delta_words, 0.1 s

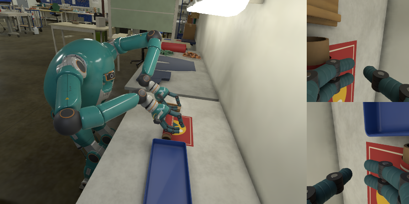R 158 476 656, 82 55 -14, -54 84 9, 16, tips 0 -16 145, 12 17 147, -12 16 147. L 173 482 866, 82 55 -14, 54 -83 -8, 12, tips 0 16 146, 12 -13 146, -12 -13 146. Base. Camera 554, 4 47 88, 100 -8 0

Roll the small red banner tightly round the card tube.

R left 17 down 1 away 2 tipaway 0 close 1t500499500i500499500m500499500 L down 2 tipaway 0 open 3t500500500i500496501m500497501 B500500500
